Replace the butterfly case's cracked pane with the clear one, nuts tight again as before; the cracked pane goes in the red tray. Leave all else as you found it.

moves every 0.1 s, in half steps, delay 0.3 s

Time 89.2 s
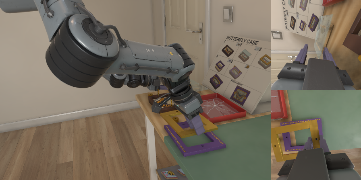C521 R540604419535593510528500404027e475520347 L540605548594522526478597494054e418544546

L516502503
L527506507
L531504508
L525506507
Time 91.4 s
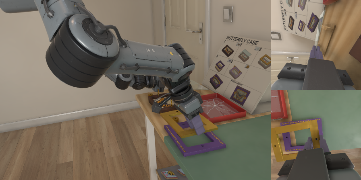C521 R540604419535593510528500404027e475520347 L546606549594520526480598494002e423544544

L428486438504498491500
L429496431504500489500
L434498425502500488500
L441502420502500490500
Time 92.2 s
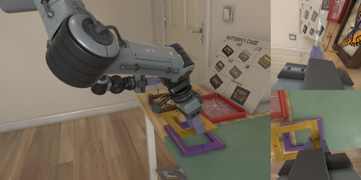C521 R540604419535593510528500404027e475520348 L520595526596507527493600498002e402546538

L482524464501500496500
L491528482
L497528493
L500518500
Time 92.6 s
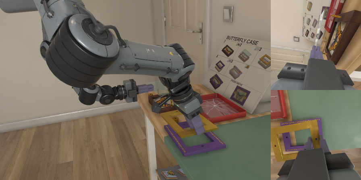C521 R540604419535593510528500404027e475520348 L510598510596501527499600499002e399547525

hold
hold
hold
L498502498500498498500
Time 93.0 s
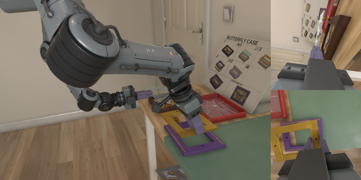C521 R540604419535593510528500404027e475520347 L509603507596500527500600500002e402548519

L497504495
L497506495
L498508500
L500510500
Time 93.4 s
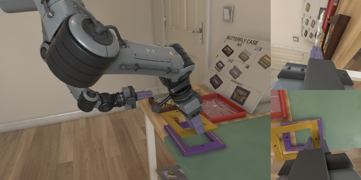C521 R540604419535593510528500404027e475520347 L509603507596500528500600500002e402548519

L500510500
L500506500
hold
hold
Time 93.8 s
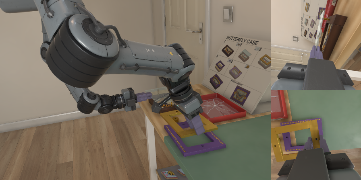C521 R540604419535593510528500404027e475520347 L508605507596500528500600500002e403548517

L502510500
L502522500
L502526500
L500524500
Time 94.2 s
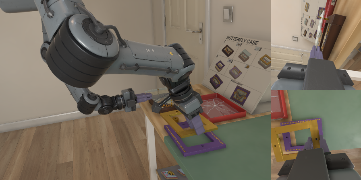C521 R540604419535593510528500404027e475520347 L508606507596500528500600500002e404548516

L498518500
L498512498500500500516
L500506500
hold
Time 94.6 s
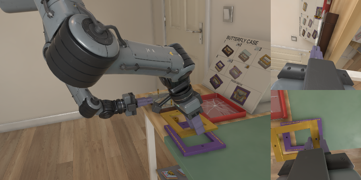C521 R540604419535593510528500404027e475520347 L509611507596499528501600500002e408547511

hold
hold
hold
hold
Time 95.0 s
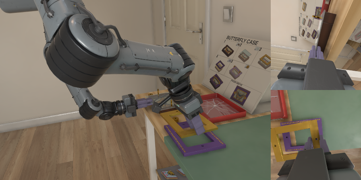C521 R540604419535593510528500404027e475520347 L508613507596499528501600500006e410547509

hold
R496486524 L483500495
R491472549 L467500490
R487466575 L461500489
R484466591 L467500490
R482476600 L481500495
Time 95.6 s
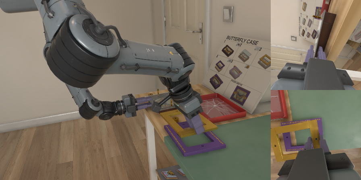C521 R540603421535593510528500404027e476521348 L507613506596499528501600500018e409547509

R481488604e516540580
R481496604e516534582
R484498603e514532584
R481500604e511526585
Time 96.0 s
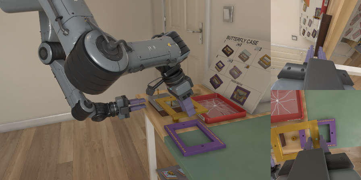C521 R537597439535593510528500404027e478529361 L500613504596500528501600500018e404547509

R481500604e512518583
R480500604502500500500e514512582
R483500598
R486508579
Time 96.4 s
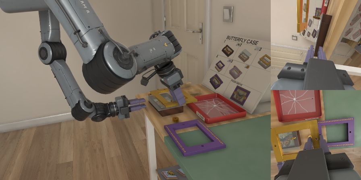C521 R533596463535593510528500404027e482536380 L500613504596499528501600500018e404547508

R488518555
R495526528
R498528512
R500518502
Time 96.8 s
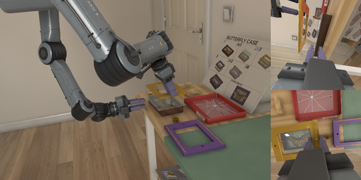C521 R529597484535593510528500404027e485538397 L500613505596499528501600500018e404547508

hold
hold
hold
R496502499
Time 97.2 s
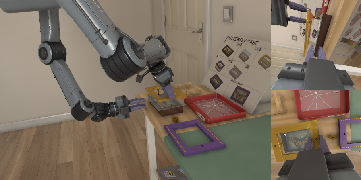C521 R529602487535593510528500404027e488536399 L500613504596499528501600500018e404547508

R494504499
R496506499
R500508498
R502510498
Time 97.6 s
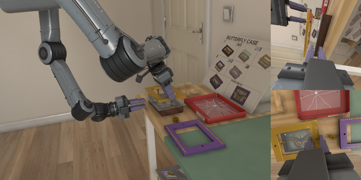C521 R528602487535593510528500404027e488536399 L500613504596499528501600500018e404547508

R500512500
hold
hold
hold
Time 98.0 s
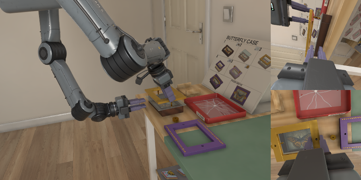C521 R528604487535593510528500404027e488536399 L500613504596499528501600500018e404547508

R500516500
R500532500
R500528500
R500518500500500500518
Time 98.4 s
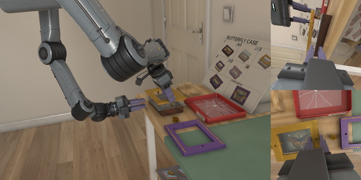C521 R528605487535593511528500404027e488536399 L500613504596499528501600500018e404547508

R500510500
hold
hold
hold
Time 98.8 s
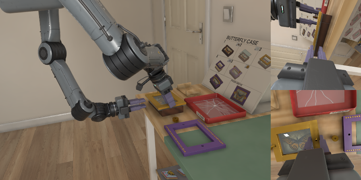C521 R528611487535593510528500404027e490535399 L500613504596499528501600500018e404547508

hold
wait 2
R500476498e500500498 L498496510498500510524
R501454492500502500500e493504493 L494492521495500519500
R507448471500502502500e480510476 L487490530493500529500e445494594
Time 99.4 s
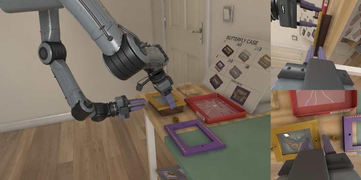C521 R528611487535593510528500404045e490535399 L500613504596499528501600500018e404547508

R513456439499502504500e473512459 L485488530490500533500
R519476416498502502500 L485486530488500534500
R523498407498504502500 L486484532487500536500
R523508407 L484484534489500537500
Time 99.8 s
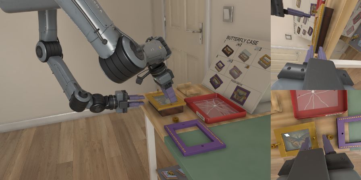C521 R529602483534593510527501404045e488536397 L499611509595517528484599496027e396547522

R523508405500502502500 L486484532490500535500
R521508402500502502500e494478428 L490488531490500535500
R521508404500502502500e496472430 L496490532490500535500
R525508405500502502500e496470432 L502496533490500535500
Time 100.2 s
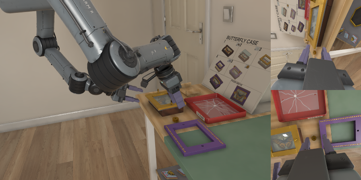C521 R534601462533594509525500403045e483536382 L495608517586544525458590488042e386542539

R523508405500502502500e493470436 L509502530488500534500
R521508406498502502500e490468439 L517506527487500536500
R523508407498502502500e492466444 L521508528489500537500
R522518412500502502500e491468450 L523510529489500537500
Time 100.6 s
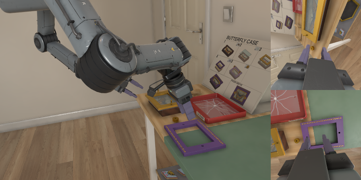C521 R538603441532595508524500403045e482530367 L495606523571567521435574481042e385538550

R518526422500502502500e491474460 L523510529489500537500
R511532451 L523508530489500537500
R506534479 L521510528489500537500
R501522496 L519510528489500537500
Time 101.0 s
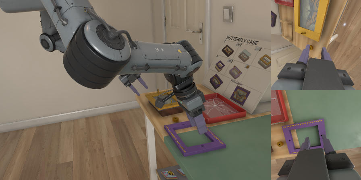C521 R543606421530595507522500403045e480523354 L500608530550586515418552476042e391539554

L519508528489502537500
L522506526488502534500
L522506524488500532500
L515504519493500527500
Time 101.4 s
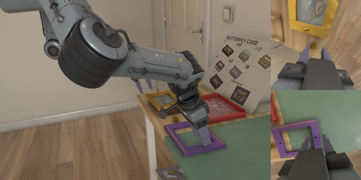C521 R544611416530595507522500402045e478522352 L504610536524597508407525472042e400546538

L510502512497500518500
L505500507499500508500
hold
L500500500500500500500
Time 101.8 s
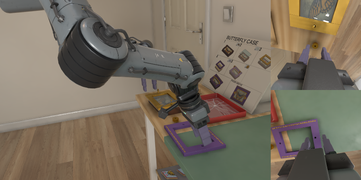C521 R544611416530595506522500402045e478522352 L508611541502600501404502472042e419548525

hold
R500504500
R500522498
R498540498
R498538500
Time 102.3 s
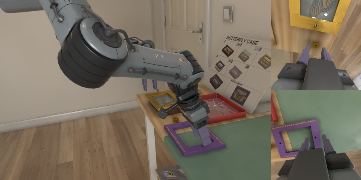C521 R544611416530595506522500402045e478522352 L509611541500600500404500472042e422548525

R500528498500502500500
R502514498
R500504500
hold
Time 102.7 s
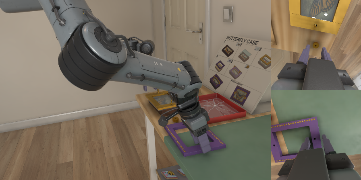C521 R543619416530595506522500402045e478524353 L509611541500600500404500472042e422548525

R500500500500500500460
R500500500500500500460
R500500500500500500460
hold
R500500500500500500462
hold
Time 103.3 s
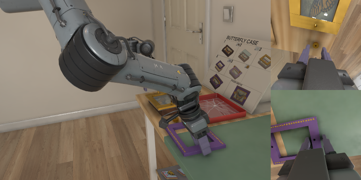C521 R544620416530595506521500402044e478524354 L509611541500600500404500472042e422548525

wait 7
R500474500 L500500500500470500500
R500448502500498500500 L500500500500438500500
R499424504 L500500498500428500500
R497412516e513480486 L500500500500428500500
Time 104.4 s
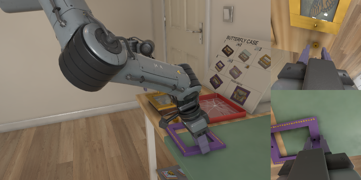C521 R544620416530595506521500402029e478524354 L509611541500600500404500472042e422548525

R491420541500498500500 L500500500500428500500
R486440569 L500500500500426500500
R480468590502498500500 L500500502500428500500
R480488600502498500500 L500500502500428500500
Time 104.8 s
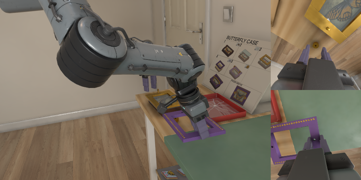C521 R543605417530595507522500402029e479521351 L509611541500600500430500429042e421548524

R478498600500498502500 L500500500500428500500
R478500600500498500500 L500500500500428500500
R478500600500498500500 L500500500500428500500
R478500600502498500500e514524582 L500500500500428500500
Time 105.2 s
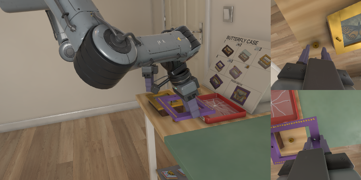C521 R539596435530595507524500403029e483527362 L509611541500600500479500402042e420548523

R478498600502496500500e514518580 L500500500500430500500
R479498598e508514581 L500500500500428500500
R477500597e506508580 L500500500500428500500
R478502592502498500500 L502500500500430500500
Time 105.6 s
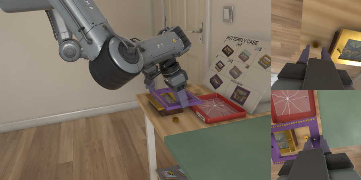C521 R535596454530595507525500403029e486534380 L509611541500600500527500404042e421548522

R485508571 L502500500500428500500
R490518547500498500500 L500500500500434500500
R493524525 L500500498500460500500
R496526509
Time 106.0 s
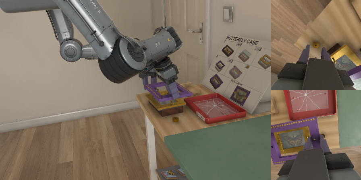C521 R530597479530595508527500404029e488536398 L509611541500600500578500437042e423548522

R500516502 L500500500
hold
R500500500
hold
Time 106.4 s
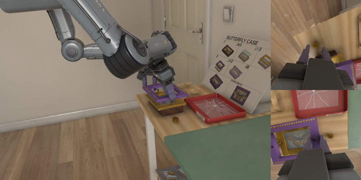C521 R529602485530595508528499404029e490535402 L509611541501600500594499466042e424547521

hold
R500502500
R498504502
R498506502
R500508500
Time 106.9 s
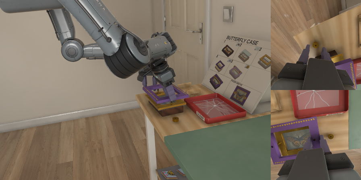C521 R529602485530595508528500404029e490535402 L509611541501600500594500465042e424547521

R502508500
R500510500
hold
hold
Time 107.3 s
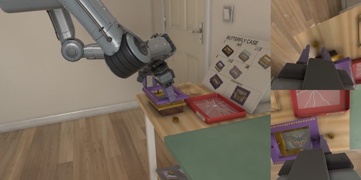C521 R528604486530595508528500404029e491534402 L509611541501600500594500465042e424547521

hold
R502510500
R500520500
R500518500
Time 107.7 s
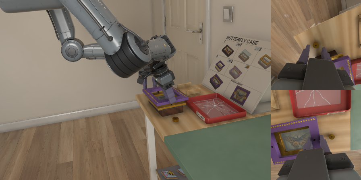C521 R528605486530595508528500404029e491534401 L509611541501600500594500465042e424547521

R500512500500500500516
hold
R500502500
hold
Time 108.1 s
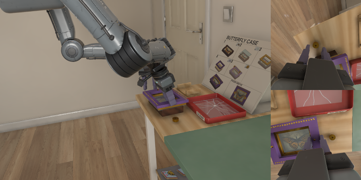C521 R528608486530595508528499404029e492534401 L509611541501600500594500465042e424547521

hold
hold
hold
hold
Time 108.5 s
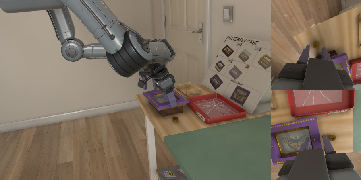C521 R529609486529595508528500404045e492534402 L509611541501600500594500465042e424547521

R498490500498492502497
R498478500493482505500e506496509
R498468498491474506500
R501464494488470508500
R502476480488466510500
R504492466488466510500
